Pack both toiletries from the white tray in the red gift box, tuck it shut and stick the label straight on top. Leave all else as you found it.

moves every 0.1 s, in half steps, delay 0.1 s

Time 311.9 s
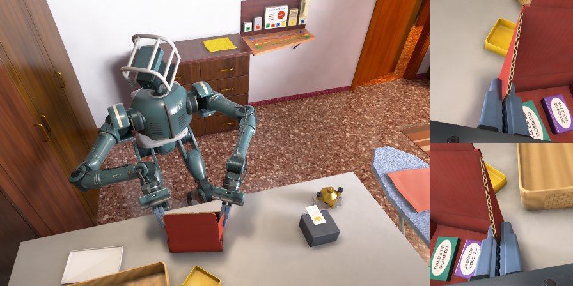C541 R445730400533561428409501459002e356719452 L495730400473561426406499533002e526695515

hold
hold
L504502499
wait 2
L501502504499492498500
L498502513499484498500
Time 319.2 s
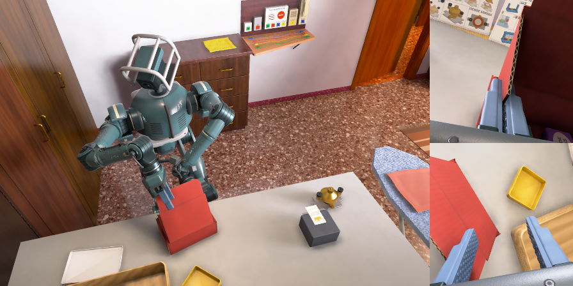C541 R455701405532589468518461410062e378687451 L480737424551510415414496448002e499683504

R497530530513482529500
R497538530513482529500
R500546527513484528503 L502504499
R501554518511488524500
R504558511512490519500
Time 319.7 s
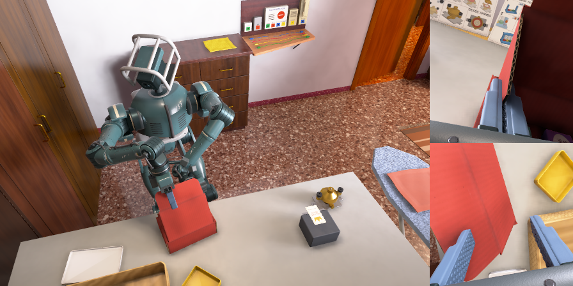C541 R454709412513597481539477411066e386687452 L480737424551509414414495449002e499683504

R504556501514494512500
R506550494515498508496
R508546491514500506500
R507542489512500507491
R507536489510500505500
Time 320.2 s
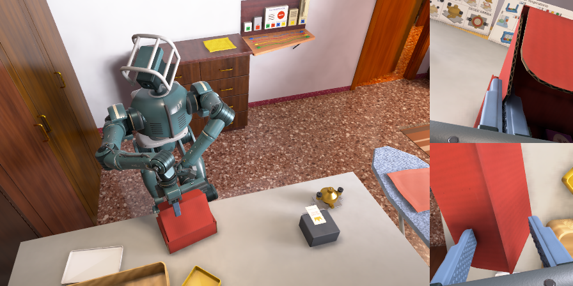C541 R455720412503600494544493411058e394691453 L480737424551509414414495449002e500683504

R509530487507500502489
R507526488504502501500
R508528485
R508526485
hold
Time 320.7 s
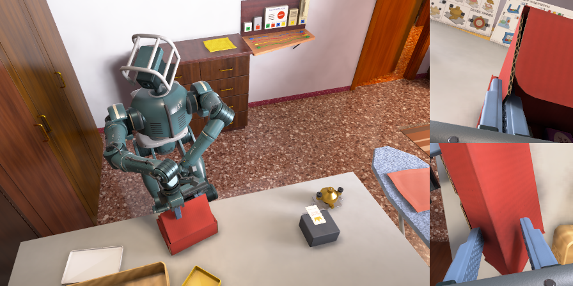C541 R455722411500600501545500411044e399691455 L481737424552509415415496448002e499683504

hold
R507526488495502497491
hold
hold
R504518493496502499497
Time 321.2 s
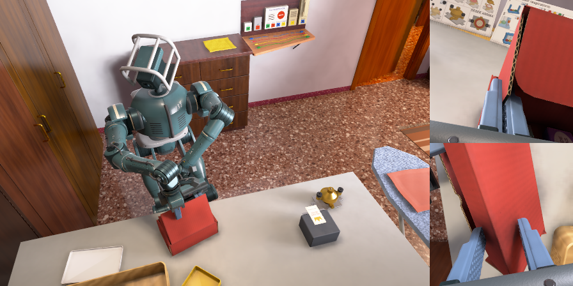C541 R455723410501600500545500411036e399691455 L481737424552509415415497447002e499683504

hold
hold
L498504501503502503514
L499504502e516506504
L500500506501502504515e520506504
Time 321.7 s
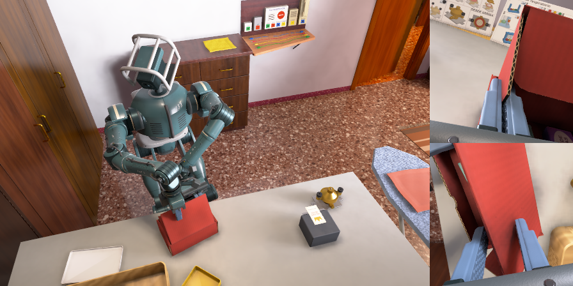C541 R456724409501600498545498411034e399692454 L480737424552510415415497448007e499683504

R501510496 L499498517e514496506
L491496532501500502508
L479494546
L473494550500500500504
L475496547e490488501
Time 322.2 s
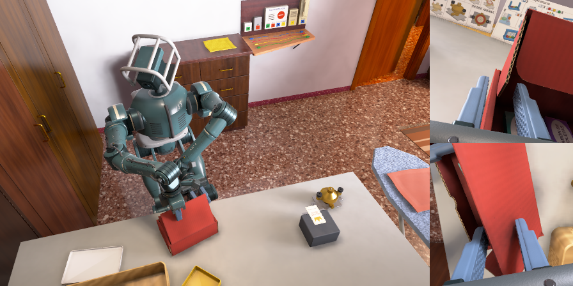C541 R456725409501600498545498411033e399692454 L477736432551512415414496449034e502682505

L483496532
hold
hold
hold
L500502500
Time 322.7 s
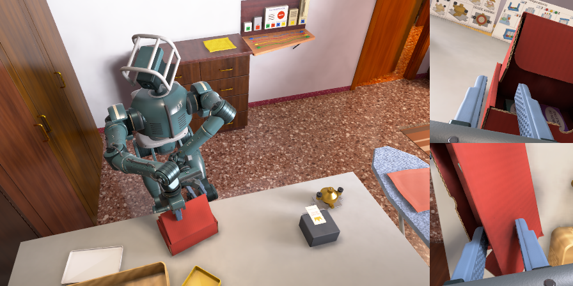C541 R456725409501600498545498410033e399692454 L475735438551511415414496449034e501680505

R501510496498500499500 L503502503
R501514498488496493500 L517496520
R501520502478494488500e432516477 L538488534501500498511
R498524507473496485500 L559482530508502485500
R495526512473498485500 L578482516515506473500e542456542
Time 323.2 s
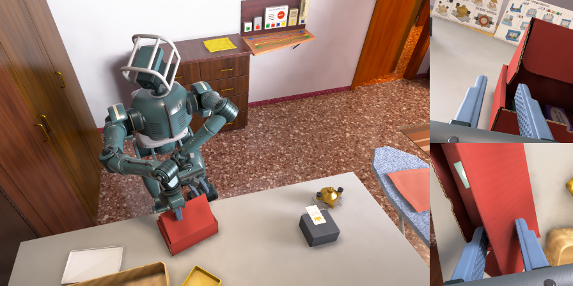C541 R456726410506599488547486413033e388694451 L480733443551511415414498449041e507676509

R493528512472500483500 L583484504517508468500e545462545
R495528512472500483500 L584484500517506468500e558478545
R495530510472500483500 L580486496519506467500e571496547
R497530509472500483500 L580486496519506467500e572504551
R496532507474500483500 L581486498519508465500e572506557
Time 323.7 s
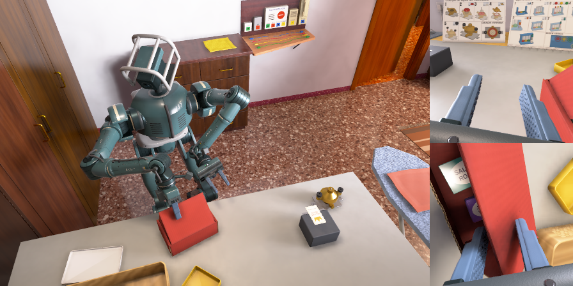C541 R454731413520591463544458421034e371701449 L501729443548510413415531457045e522671522

R496530507479500486513 L581486498517508466500e568508559
R494522508499500498500 L581486498519508465500e565512564
R495512510522500512518 L582484496519506465500e559516563
R495502510535502519500 L580486496517506468500e553518563
R493500512535502519513 L581486498517508466500e549520565
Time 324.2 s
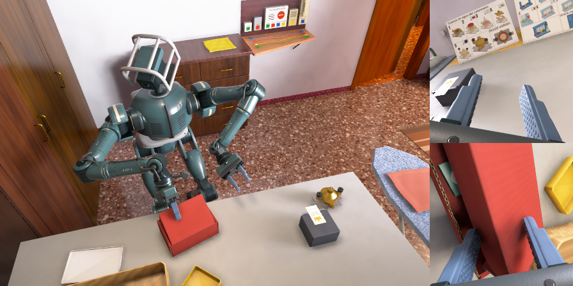C541 R453735416521590461543456421058e370702449 L522725443546510411427562469045e539675538

R492504515530500516500 L579486499519508465500e545522564
R492506515522500512509 L579486499519506465500e540524561
R492516515510500505500 L579486497517506468500e534526557
R492526515499500498500 L579486497517508468500e529526554
R493532512493500496500 L579484499519508465500e526526551
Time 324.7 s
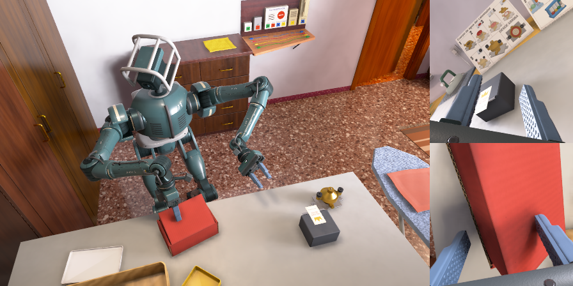C541 R451737419512597478546475415076e373702449 L543721442542510410449584485045e549681553

R496534507490500495500 L579484499519508465500e522528544
R497534505 L579486499519508465500e516522537
R499532504 L581486498517506466500e512520534
R499524502 L581486498517506466500e510520526
R500518500 L579488499517506468500e508518520
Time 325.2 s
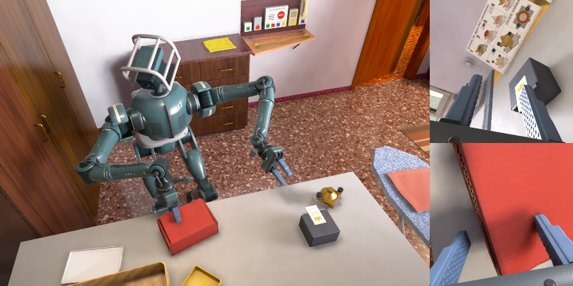C541 R450744421514595473546469416076e369705449 L564717442540512409477597503045e553687563

R500514500 L566488499517506472500e506514513
R500514500 L550490499512506478500e504510505
L531496499507502488500e501504504
hold
L499500498500500500500
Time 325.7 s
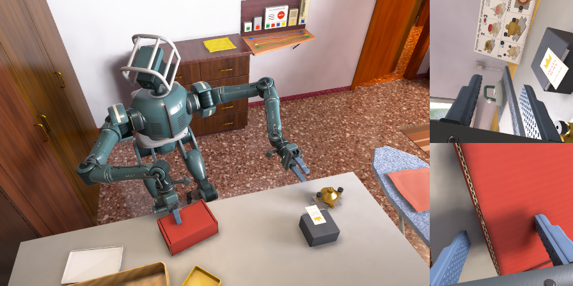C541 R450745421515595472545469417076e369706449 L577715441539514409497599514045e554689565

hold
R500504500502500499514 L499504498500500500497
R501482502 L500522494
R498454501502502499497 L503544491e507540489
R498424494506502494497 L505566488
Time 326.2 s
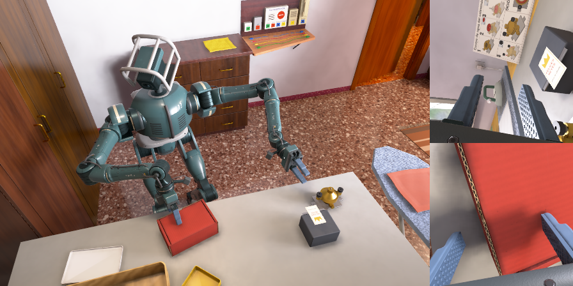C541 R450741421515595473545469416086e369704449 L577719440538514409497599514042e554693563

R496418487513504488497 L508578485
R496436474519506482497 L506584479
R496464466523508478497 L508580477499500498497
R496476459527508477497 L512566471
R496482459526508475497 L516544464500500500497
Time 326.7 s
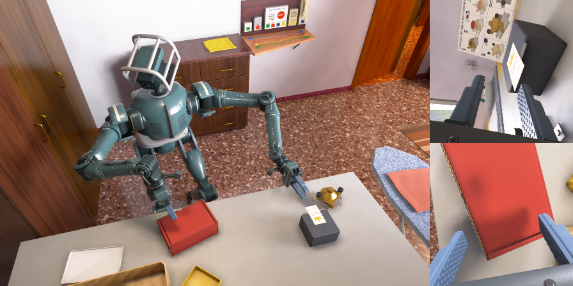C541 R449727414529595489536478409082e369701449 L579739435538513409497599513039e554707556

R498484461526508475497e504500499 L517524459
R498484459526508475497 L517514459500500500497
R498480459526508475500 L515506466
R497482461527508477497 L513504473500498500497e488502466
R498484467521506481500 L506502486
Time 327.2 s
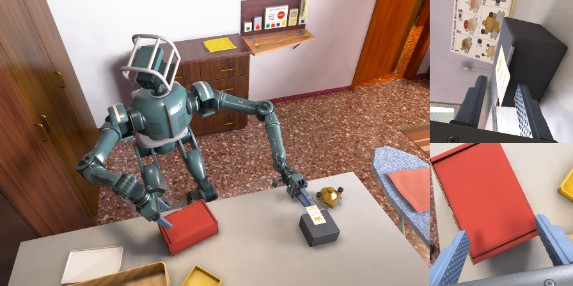C541 R448722404549587508526495404073e372702449 L583743425539514409497599513031e551711546

R499488475516506485497 L501498496500500500497
R500494485510504491500
R500498494503502497497 L500500500500500500497
hold
R498500501498500501497 L500500500500500500497
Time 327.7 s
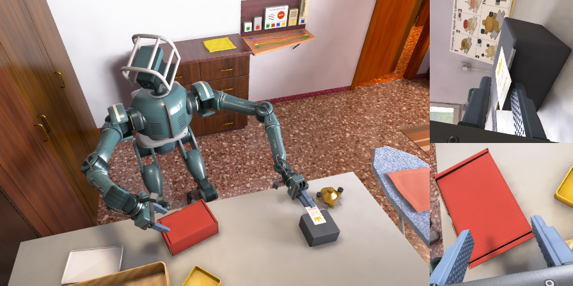C541 R448721400556582514523501403067e375701449 L584743424539513409497599513025e550711545

hold
R500500500500500500497 L500500500500500500497
hold
R500500500500500500497 L500500500500500500497
R500500500 L500500500
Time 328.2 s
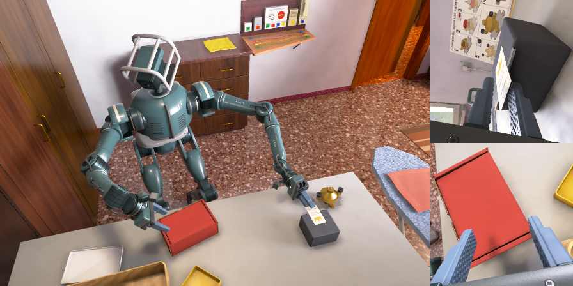C541 R448721400556582514523500403059e375701449 L584743424539513409497599513016e550711545

R500500500500500500497 L500500500500500500497
L500500500
R500500500500500500497 L498498501500500500497
L498498501
R500500500500500500497 L501500502500500500497
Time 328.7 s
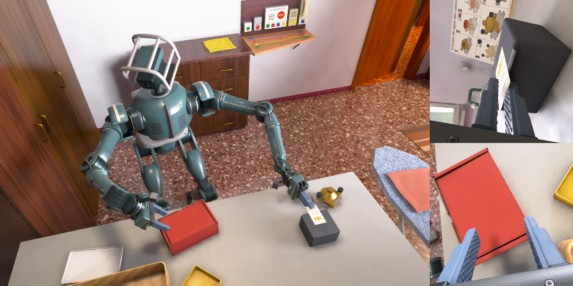C541 R448721400556582513523500403052e375701449 L583743424539513409497599513009e550710545

hold
R500500500500500500497 L500500500500500500497
hold
R500500500500500500497
hold
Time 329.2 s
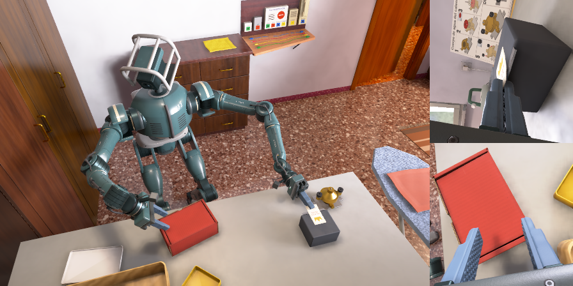C541 R448721400556582513523500403043e375701449 L583743425539513409497599513000e550710545

R500500500500500500497
hold
R500500500500500500497
hold
R500500500500500500497
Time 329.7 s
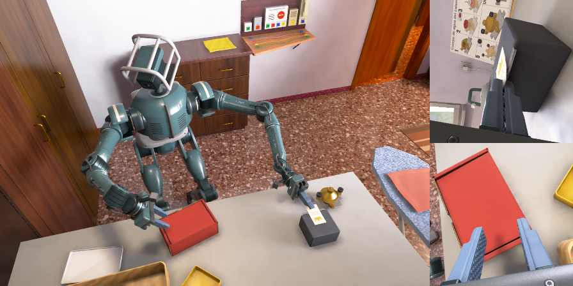C541 R448721400556582513523500403037e375701449 L583743425539513409497599513000e550710545

hold
R500500500500500500497
hold
R500500500500500500497
hold
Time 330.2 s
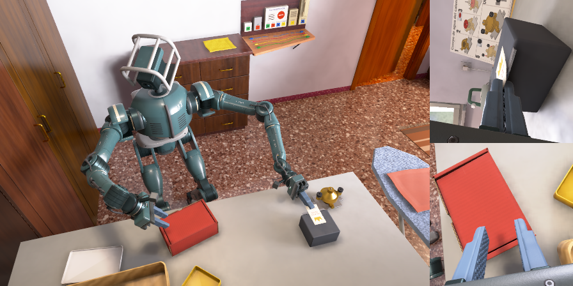C541 R448721400556582513523500403028e375701449 L583743425539513409497599513000e550710545

R500500500500500500497
hold
R500500500500500500497
hold
R500500500500500500497
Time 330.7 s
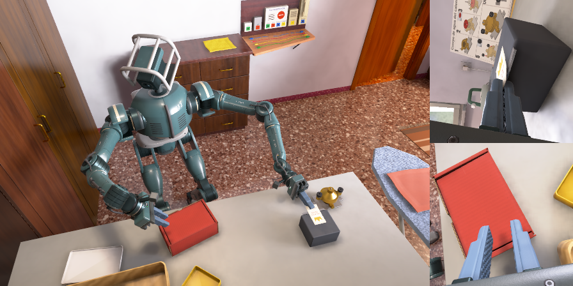C541 R448720400556582513523500403022e375701449 L583743425539513409497599513000e550710545

hold
R500500500500500500497
hold
R500500500500500500497
hold
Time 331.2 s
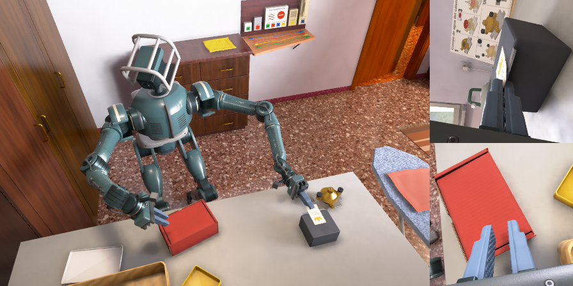C541 R448720400556582513523500403013e375701449 L583743425539513409497599513000e550710545

R500500500500500500497
hold
R500500500500500500497 L500496500
L499480502
R499500498500500500497 L499462504
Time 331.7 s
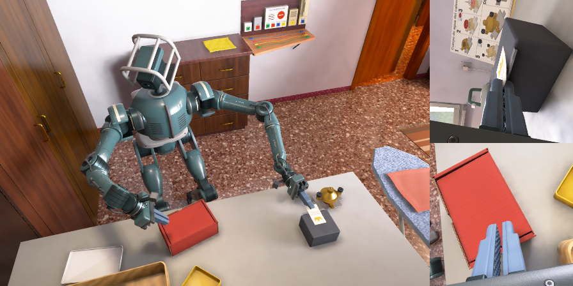C541 R448721400556582513523500403005e375701449 L583741425539514409497599513000e551709545

R498500501 L499444511
L493436512
L476424518
L455422518500498500500
R500500500 L426446512500496500500e493436511
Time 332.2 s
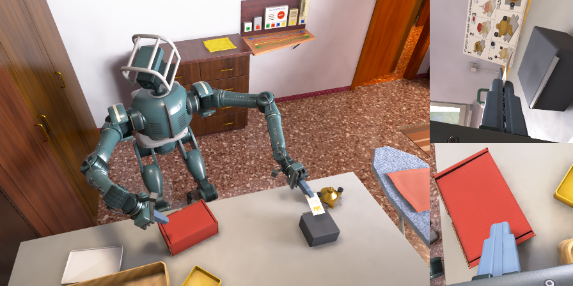C541 R448721400556582513523500403000e375701449 L579724429539513409497599513000e552696551

L404478500500494500500e491468492
L389494494500492500500e490486480
L389498494501492502500
L388494495500494500500
L389494492500494500500
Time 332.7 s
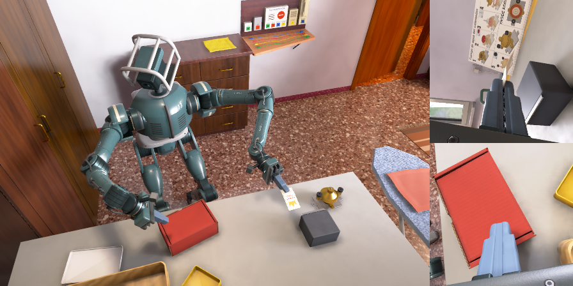C541 R448721400556582513523500403000e375701449 L554721428544514411496599513000e550691548

L391496493500494500500e468482445
L391498493500492500500
L389496494500492500500
L389498494502494501500
L392496495502494499500e444488433
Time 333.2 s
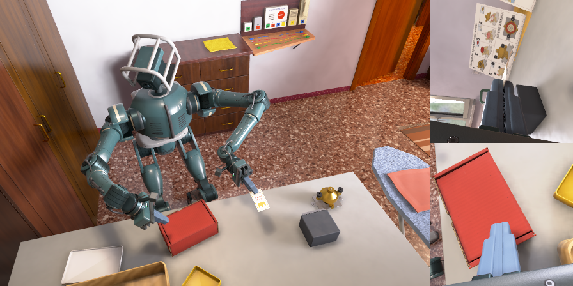C541 R448721400556582513523500403000e375701449 L523720427550514415495599514000e539687530

L389494494500494500500e438488433
L388494495500494500500e429492432
L392496495500492500500e426500435
L389496494500492500500e421500439
L389496494500494500500e412496443
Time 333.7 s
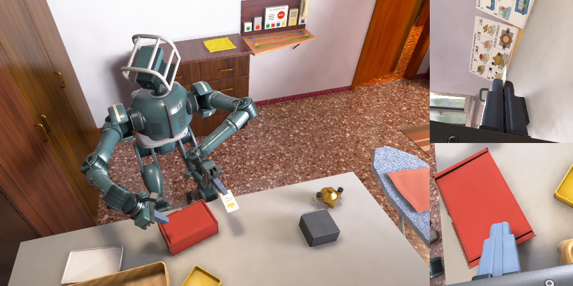C541 R448721400556582513523500403000e375701449 L494718426556514418494599514000e521685513

L389496494500494500500e405492450
L389494494500494500500e403496456
L392496495501494502500
L396496496501494502500
L409498496500494500500
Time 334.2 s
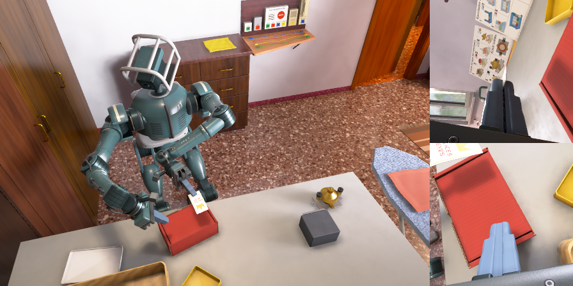C541 R448721400556582513523500403000e375701449 L465717425560515422493599514000e496686502

R500498500 L430496496
L461498497500498500500
L489500499
hold
hold
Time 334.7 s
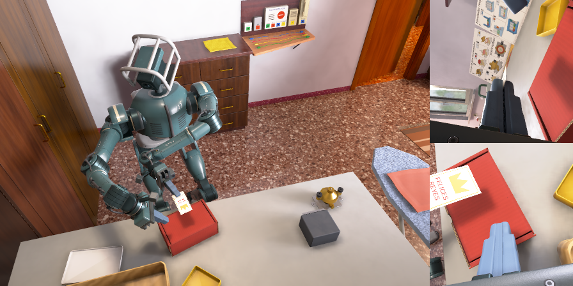C541 R448720400556582513523500403000e375701449 L456717424562515423492599513000e487688500

R511510503 L505518494
R525522505 L507540488
R536536510 L509562481e494530494
R541540511 L510570478
R539536511502500499500 L506560486
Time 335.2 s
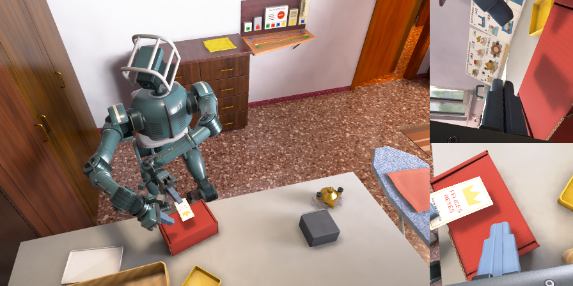C541 R455727402555582514523500403000e378705449 L458728421562515423493599513000e485694499

R531526507 L502544493
R518516505 L502534499
L500530500
L500518500
hold
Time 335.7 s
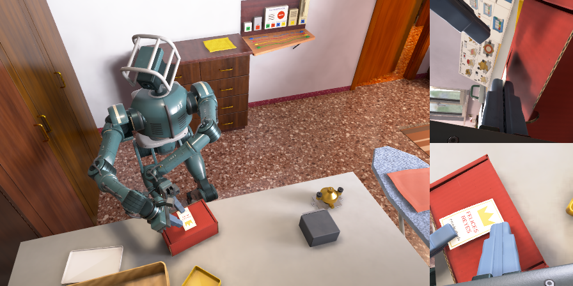C541 R459730403556582514523501403000e380707449 L458737420562515423492599513000e485699498

hold
hold
R514510512
R530520524 L500500500
R538532528
R532538524500498500500
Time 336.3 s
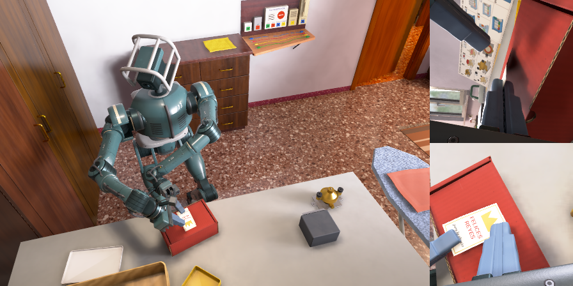C541 R463733406556582514523501403000e381709449 L458737420562515423492599513000e485700498

R519542515e502516499
R508536506
R501522502
L500496500500500500513
R499508498501500502500 L498492501
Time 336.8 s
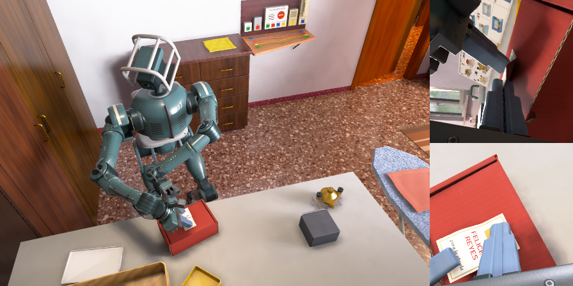C541 R467740409556582514524501403000e380712449 L458737420562515423492599514000e485700498

R499506498 L497488503
L488490514
L479488527
L481484541
R500504500 L500482548e518476505
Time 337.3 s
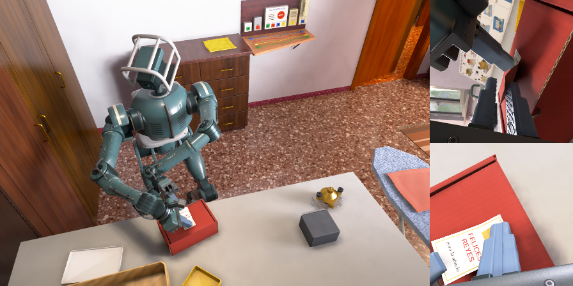C541 R467740409556582515524501403000e381712449 L455734424562515423492599513013e485698498

R498492501 L527482554e543468510
R497480505 L546478561e557466514
R490480522 L558476566e567466519
R479494536 L556474567e560458524
R482514529 L555476565e547440530
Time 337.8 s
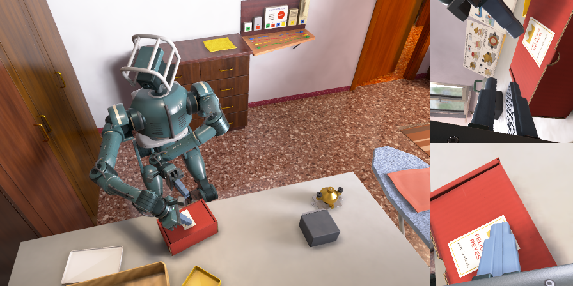C541 R466738411555582515524501403000e379711449 L463729438561515422492599513013e496691501

R491526513 L556476567e538426536
R501520502 L558476566e529422541
R500506500 L555476565e524424545
R499492502 L548480554e522432544
R497480505 L538486543e511448536
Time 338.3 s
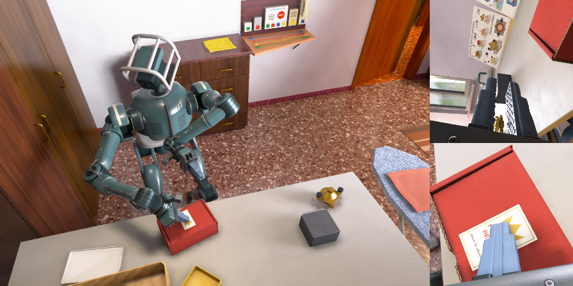C541 R463741414556582514524501403000e374714449 L477723455561515422493599513013e505673510

R488480522 L522492525e505468522
R480494537 L509498510500500500540
R482516531 L500500500500500500540
R491526513 L499500498500500500540
R499520502 L499500498500498500540
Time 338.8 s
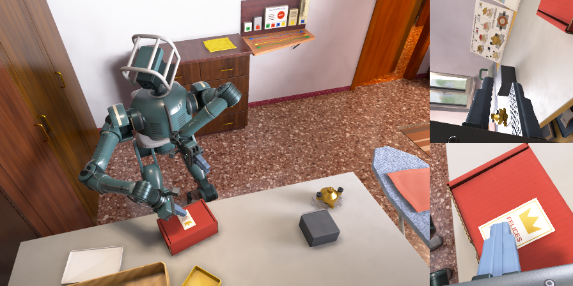C541 R460740420555582515524501403000e367715450 L482721461561515422493599513029e507666516

L500500500500500500540
L500500500500500500540
L502500499500500500540
L500500500500500500540
L500502500500500500540
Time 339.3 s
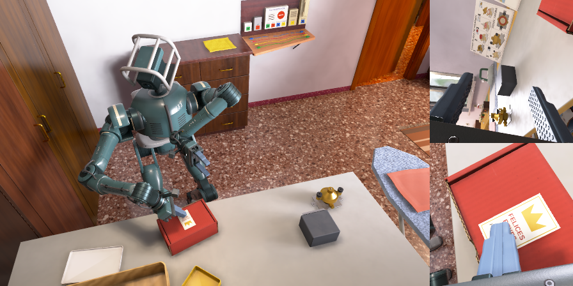C541 R460741420556582515524501403000e367716450 L482721461562515423493599513074e507666515

hold
hold
hold
hold
R500484500
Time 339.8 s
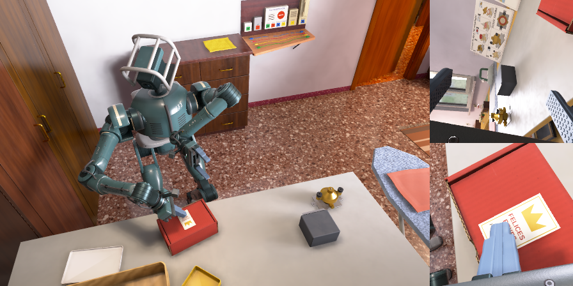C541 R460741420556582515524501403000e367716450 L482721461562515423493599513110e507666515

R494460502500500500540
R476440510500500500540
R455436516500500500540
R439438521500500500540
R434444524500500500540
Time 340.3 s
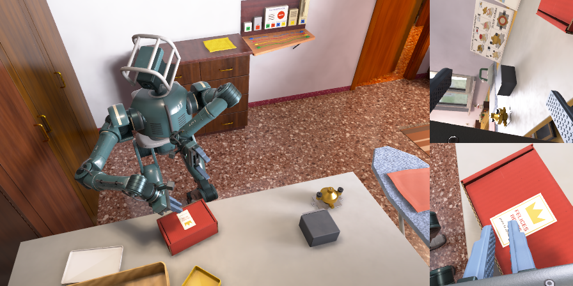C541 R455731422556582515524501403021e364712450 L482721461562515423493599513110e507666515

R430444525500500500540e439476512
R432448525501500502540
R442454522501500502540
R455464518500498500540
R475482508500498500540 L500500500
